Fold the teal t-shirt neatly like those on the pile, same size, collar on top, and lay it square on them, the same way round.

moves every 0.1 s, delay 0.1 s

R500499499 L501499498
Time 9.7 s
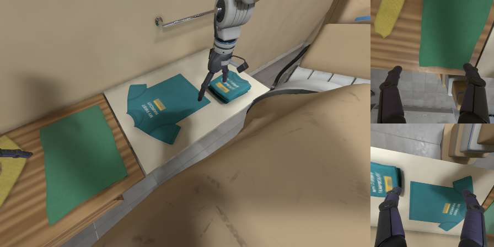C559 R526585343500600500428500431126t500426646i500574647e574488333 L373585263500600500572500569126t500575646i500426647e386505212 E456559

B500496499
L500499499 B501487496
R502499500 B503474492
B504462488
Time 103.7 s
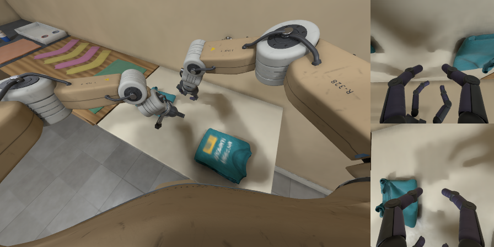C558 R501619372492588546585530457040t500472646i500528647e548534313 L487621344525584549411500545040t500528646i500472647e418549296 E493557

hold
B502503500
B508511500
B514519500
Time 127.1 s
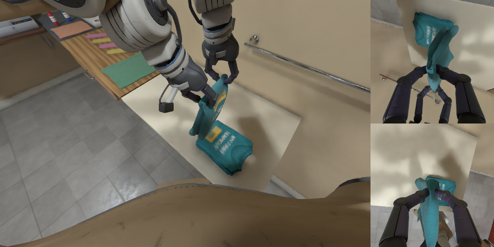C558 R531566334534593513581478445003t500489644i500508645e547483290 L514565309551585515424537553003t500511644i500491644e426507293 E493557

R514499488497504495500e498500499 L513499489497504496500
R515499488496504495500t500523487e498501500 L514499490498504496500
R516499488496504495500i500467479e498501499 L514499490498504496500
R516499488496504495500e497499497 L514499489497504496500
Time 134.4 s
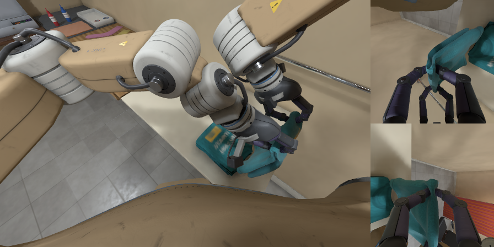C557 R574572300573563474548425455002t500491644i500509645e548484291 L554570278578560485451575545003t500510644i500491645e445532297 E493557

R502504496498500498500 L502504496498500498500
R502505496498500498500t500522488 L502505496498500498500
R501506496498500498500 L501506496498500497500
R501507497498500498500 L501507496498500497500
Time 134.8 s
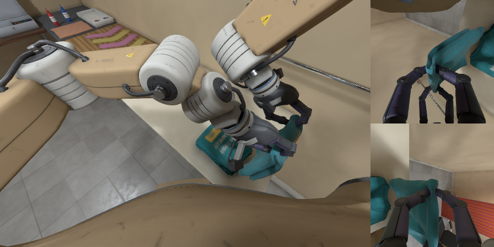C557 R576574299575560472546422457002t500491644i500509645e547487294 L555573277580557483454578543002t500510644i500491645e445537297 E493557

R501508497498500498500 L501508497498500497500
R501510497498499498500 L501511498e497510500
R501512497 L501513498499500499500
R501514497500500499500 L500513497499500499500
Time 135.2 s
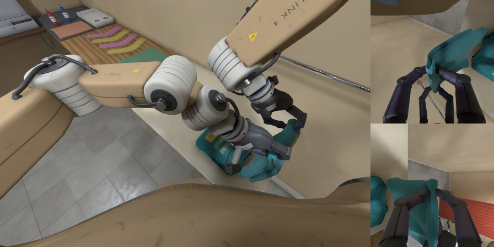C557 R576579298577557471544420460002t500491644i500509645e545492297 L556578276582555482456580541002t500510644i500491645e444541297 E493557

R501514497 L500514497
R499510499 L499510499
R497505500501500502500 L497505500501500501500
R495503502503500503500 L494502503503499503500
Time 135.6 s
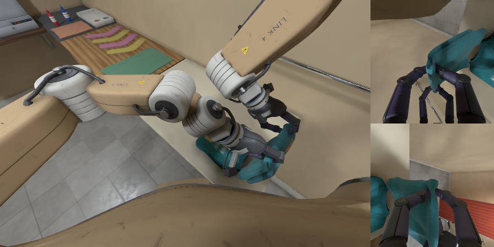C557 R576584298577557471544420459002t500491644i500509645e545495300 L556583276582555481456580541002t500510644i500491645e444545296 E493557

R493501505504500503500 L492501505504499504500
R491500507503500504500 L491501507503500503500
R489500508503500504500 L489501509503500503500
R489501508503500503500 L488500509503500504500
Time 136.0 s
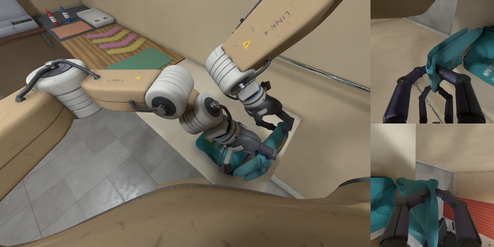C557 R573585302573563474549425455002t500491644i500509645e546494300 L552584279579560485452575545003t500510644i500491645e442542297 E493557

R489501508504500503500 L489500508503500504500
R490501507504499503500 L490501508503500503500
R491501506503499503500 L491502507503500503500
R491502507502500503500 L491502506503500503500
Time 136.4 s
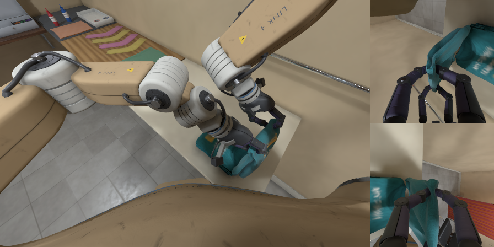C557 R568587305570567478552429452002t500491644i500509645e545494299 L548585283576564488448570548003t500510644i500491645e440539298 E493557

R492502507502500503500 L491502506503500503500
R492502506503500503500 L491502507502500503500
R492502505503500503500 L492502507502500502500
R492502505503500502500 L492503506503500502500
